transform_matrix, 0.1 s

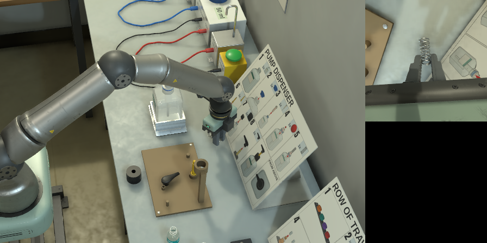R 674 124 35, 3 -4 -100, 82 57 0, 17. Base. Camera 261 -1044 1529, 16 64 -75, 98 -21 3
matrix: -0.566 0.824 0.029 0.674 0.823 0.566 -0.036 0.124 -0.046 0.004 -0.999 0.035; gripper: 0.017
base: 0.000 0.000 0.000

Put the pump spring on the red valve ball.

matrix: -0.558 0.824 0.098 0.675 0.811 0.566 -0.149 0.123 -0.178 -0.003 -0.984 0.068; gripper: 0.000
